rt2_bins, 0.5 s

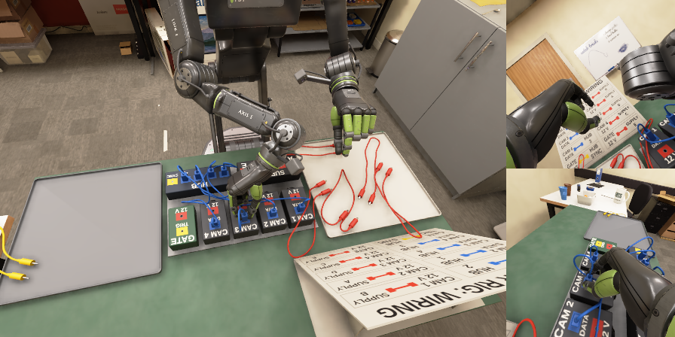R 617 -123 77, 47 -5 -88, -4 -100 4, 2, tips 15 36 125, 16 60 126, 7 45 63, -11 43 56, -22 42 51. L 569 100 229, 71 -15 -68, -66 16 -73, 12, tips 15 -27 124, 15 -66 125, 6 -43 74, -10 -41 66, -21 -39 59. Base. Camera 847 -177 625, -54 15 -82, 20 98 5

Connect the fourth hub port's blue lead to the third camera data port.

0 126 128 117 117 131 129 255 128 128 128 128 128 128 128 128 128 128 128 128 128 128 128 128 128 128 128 128 128 222 128 128 128 128 128 128 128 128 128 128 128 128 128 128 128 128 128 128
